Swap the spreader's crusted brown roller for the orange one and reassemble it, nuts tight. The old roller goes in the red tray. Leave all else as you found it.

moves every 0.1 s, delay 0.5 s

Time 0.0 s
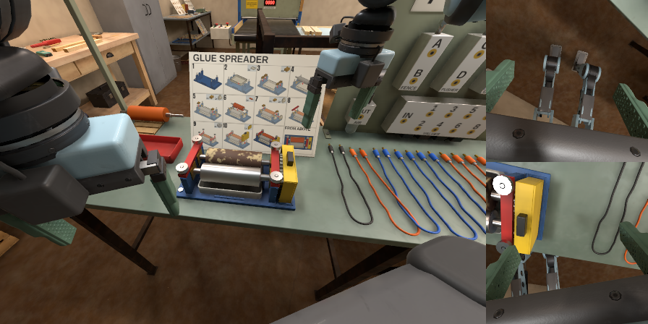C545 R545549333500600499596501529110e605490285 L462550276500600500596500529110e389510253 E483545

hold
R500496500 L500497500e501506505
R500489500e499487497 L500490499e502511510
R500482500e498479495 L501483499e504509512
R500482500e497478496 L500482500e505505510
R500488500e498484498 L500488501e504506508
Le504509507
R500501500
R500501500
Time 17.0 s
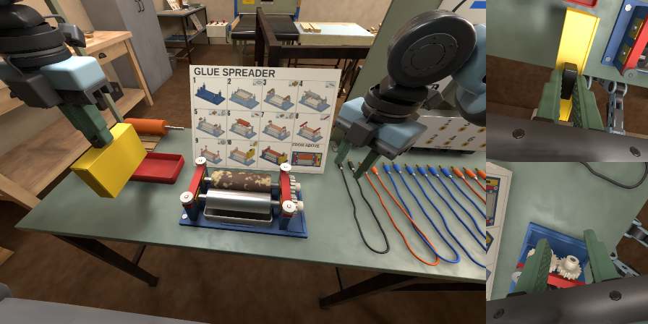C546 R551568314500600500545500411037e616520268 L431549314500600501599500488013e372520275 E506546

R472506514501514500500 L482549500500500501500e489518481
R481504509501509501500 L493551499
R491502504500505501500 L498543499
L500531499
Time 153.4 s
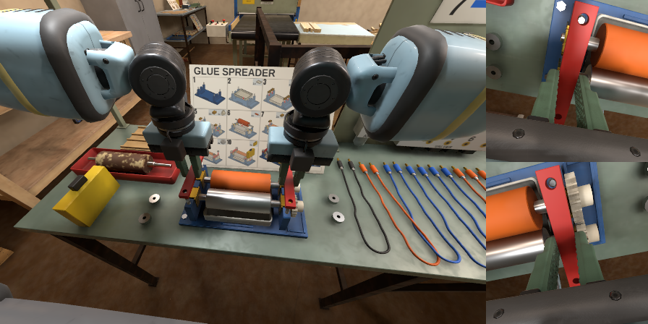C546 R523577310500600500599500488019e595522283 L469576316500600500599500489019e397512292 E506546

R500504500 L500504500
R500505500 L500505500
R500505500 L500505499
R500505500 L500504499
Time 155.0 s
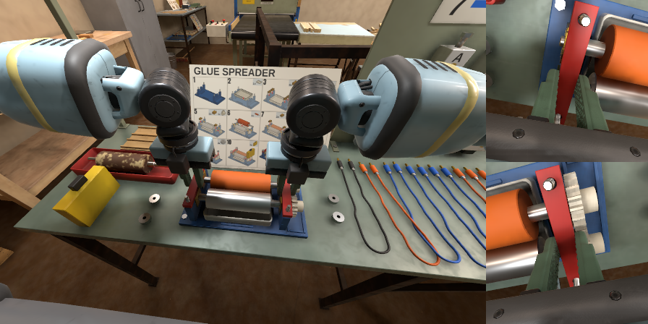C546 R523585310500600500599500488019e596526284 L469584315500600500599500489019e397516294 E506546

hold
R500500500500500500514 L500501500500500500514
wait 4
R500494500500498500500 L500494500
R500487500500494500504 L499487500500499500504
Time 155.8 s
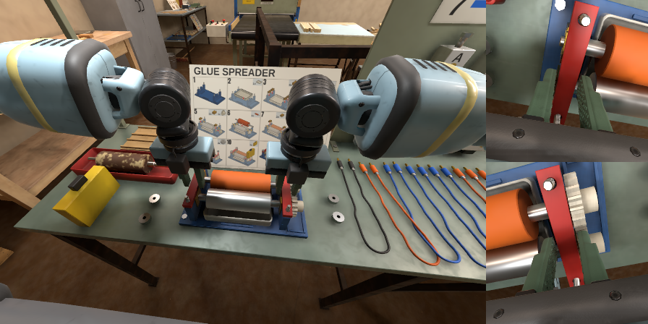C546 R523585310500600500599500488032e596526284 L469584315500600500599500489032e397516294 E506546

R508479501500480500500 L493480497500494500500
R518475503500464500500 L484475493500488500500
R531481505500455499500 L472481488500485500500
R543492507500454499500e530504482 L461492484500485500500e464499474
R549500509499455499500e533507479 L457500483500485500500e462504471
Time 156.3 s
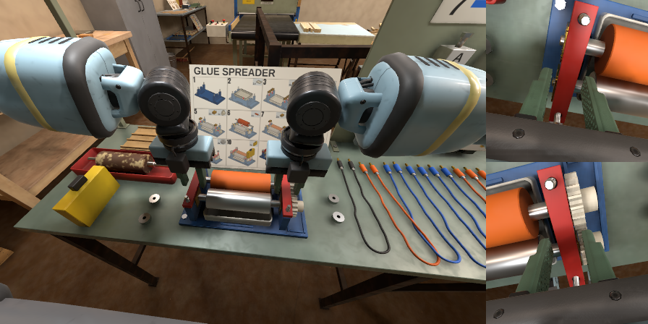C546 R523583310500600500600500491033e596526284 L469582315500600500599500489034e396516293 E506546

R549501509499455499500e531509479 L458501483500485500500e463508469
R545505507499454499500e526512481 L461506484499485500500
R537513506500453499500e522514484 L466515486499485501500
R529522505500453499500e516515487 L474525489499484501500e479524484
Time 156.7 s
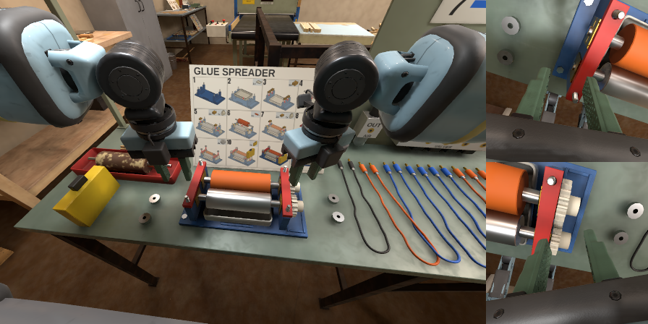C546 R533575312500600500590500543037e601524281 L460574312500600500600500507037e389513288 E506546

R518533503500454499500e510517492 L486533494500485500500e487526493
R508537502500460499500 L494535498500487500500e494518499
R502530501500470499500 L498528500500491501500
R501519500500481500500 L500517500500495500500
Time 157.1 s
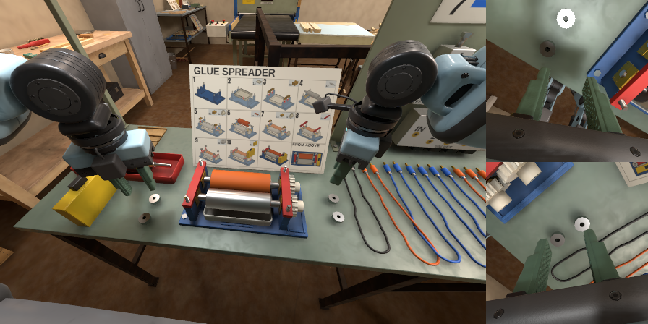C546 R553576315500600500543500590037e615528272 L443576305501600500596499529037e373516275 E506546

L500508499500498500500
R500502500500498500500
hold
hold
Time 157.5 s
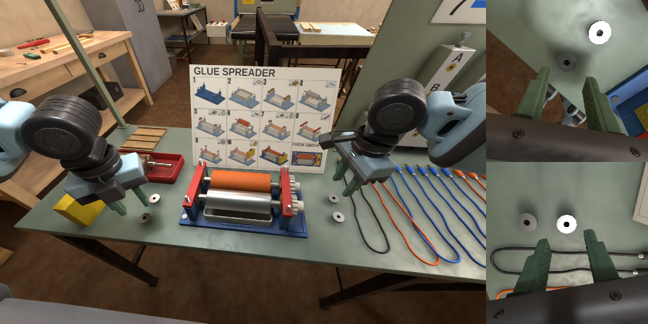C546 R560590316500600500482500598037e620536268 L437590302500600500587500548037e367526271 E506546

hold
hold
L501499500
hold
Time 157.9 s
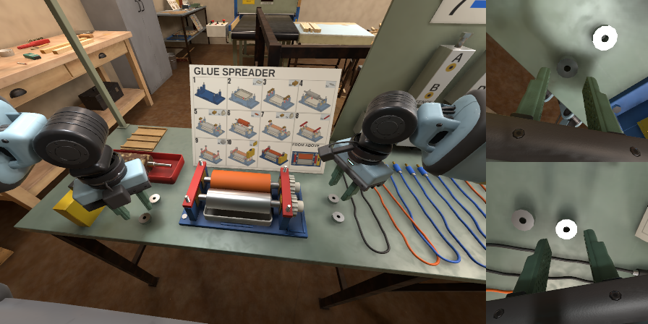C546 R560594316500600500470500595037e620538268 L437593302500600500586500551037e367528271 E506546

hold
R500506500 L500506500
R500512499 L500513500
R500517499 L500518499
R500519500 L500519499
R500517500 L500517499
